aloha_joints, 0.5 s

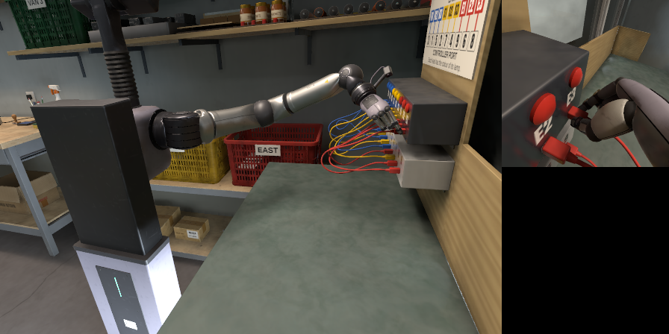R joints 86 32 -114 72 70 -69 88, 178 -724 296, 0 -63 -78, -100 -7 5, 1, tips 12 31 103, 13 52 105, 6 38 53, -8 37 47. Torso joints 740. Base. Camera -621 -619 521, 86 33 -39, 33 -94 -7
[1.499, 0.552, -1.985, 1.256, 1.229, -1.206, 1.528, 0.01, 0.012, 0.031, 0.103, 0.013, 0.052, 0.105, 0.006, 0.038, 0.053, -0.008, 0.037, 0.047, 0.740, 0.000, 0.000, 0.000]

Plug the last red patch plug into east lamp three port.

[1.503, 0.550, -1.982, 1.259, 1.231, -1.195, 1.522, 0.01, 0.011, 0.030, 0.103, 0.013, 0.054, 0.105, 0.006, 0.038, 0.053, -0.008, 0.037, 0.047, 0.740, 0.000, 0.000, 0.000]
